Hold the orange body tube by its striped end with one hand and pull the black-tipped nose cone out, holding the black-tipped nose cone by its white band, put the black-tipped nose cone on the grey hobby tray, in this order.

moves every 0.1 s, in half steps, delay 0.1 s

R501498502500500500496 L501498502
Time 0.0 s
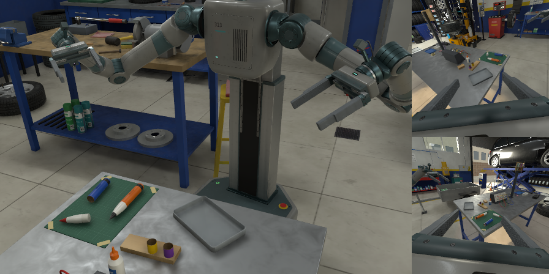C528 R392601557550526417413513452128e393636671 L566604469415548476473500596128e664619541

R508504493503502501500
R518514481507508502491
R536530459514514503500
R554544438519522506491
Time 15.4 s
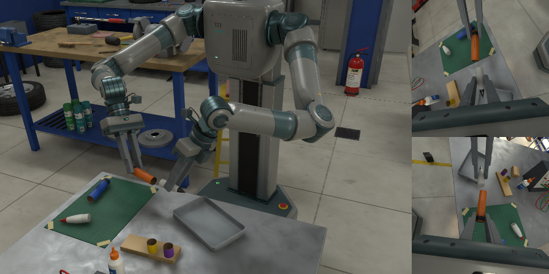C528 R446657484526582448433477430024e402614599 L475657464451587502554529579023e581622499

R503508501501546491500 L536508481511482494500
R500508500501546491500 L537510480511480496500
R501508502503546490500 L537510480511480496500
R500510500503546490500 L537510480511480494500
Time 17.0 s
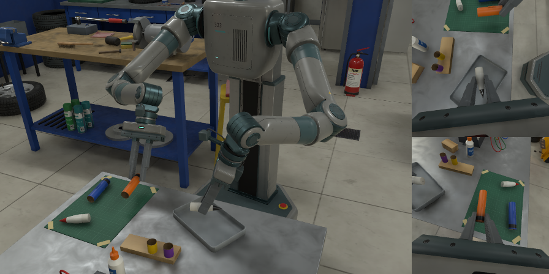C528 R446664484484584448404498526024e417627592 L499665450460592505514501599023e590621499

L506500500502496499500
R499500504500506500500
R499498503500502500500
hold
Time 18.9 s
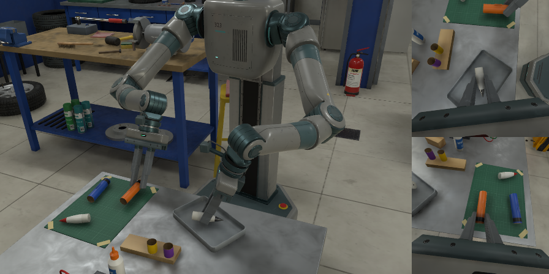C528 R446671485480585451407500537024e420630592 L499672447461592505512499599023e589623500

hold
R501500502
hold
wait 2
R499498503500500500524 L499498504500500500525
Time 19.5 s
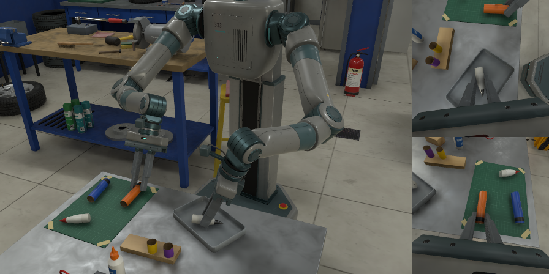C528 R446673485481585451407500537024e421631592 L499673447461592505511499599023e588624500

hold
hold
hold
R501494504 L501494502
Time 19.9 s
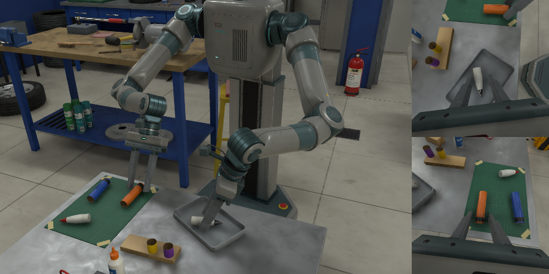C528 R446673484481585451407500537048e421631592 L499673447461592505511499599048e588624500

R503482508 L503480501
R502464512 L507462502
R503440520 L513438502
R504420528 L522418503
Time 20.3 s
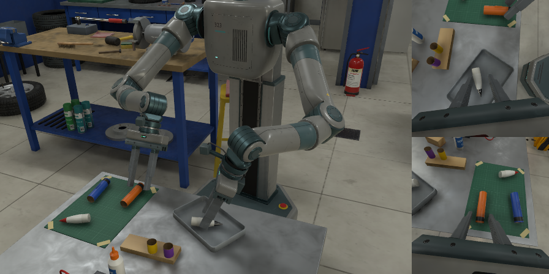C528 R446671485481585451407500537048e420631592 L499671447461592505511499599048e589623500

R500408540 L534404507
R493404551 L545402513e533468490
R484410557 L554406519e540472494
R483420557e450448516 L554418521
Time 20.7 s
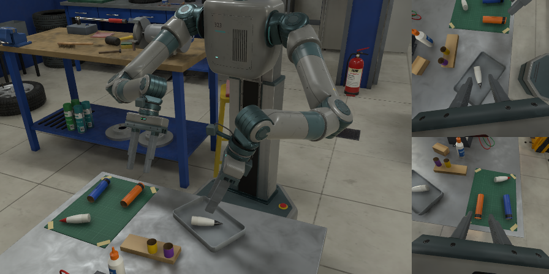C528 R446657491481585451407500537048e416626593 L504657448460592505511500599048e594617498

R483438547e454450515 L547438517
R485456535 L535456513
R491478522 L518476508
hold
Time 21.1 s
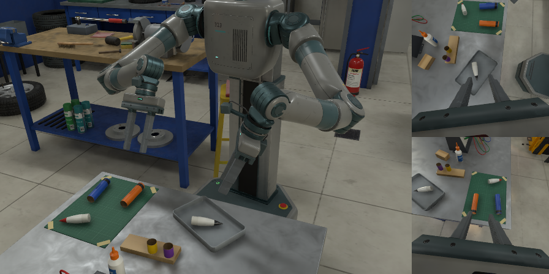C528 R443645499481585450407500537048e408618595 L513645450460592505511500599048e601614497

hold
hold
hold
L499496504
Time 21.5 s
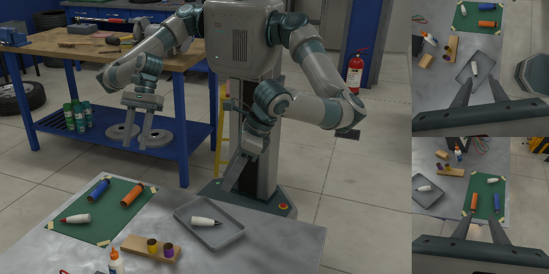C528 R443644500481585451407500537048e407618596 L514644450461592505511499599048e602613497

hold
hold
hold
hold
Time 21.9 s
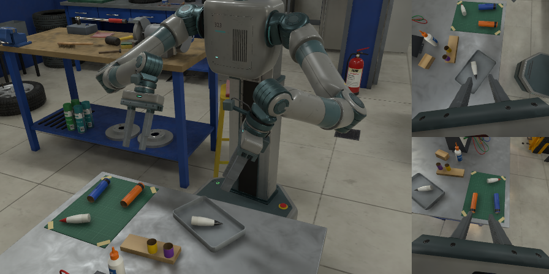C528 R443644500481585451407500537048e407618596 L514644451461592505511499599048e602613497

hold
hold
hold
hold
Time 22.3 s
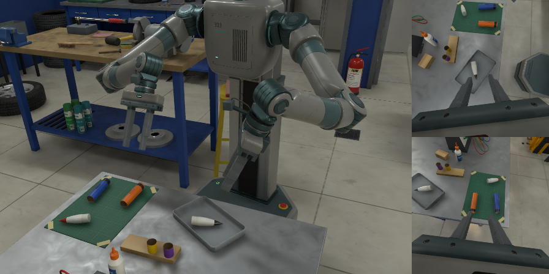C528 R443644500481585451407500537048e407618596 L514644451461592505511499599048e602613497

done
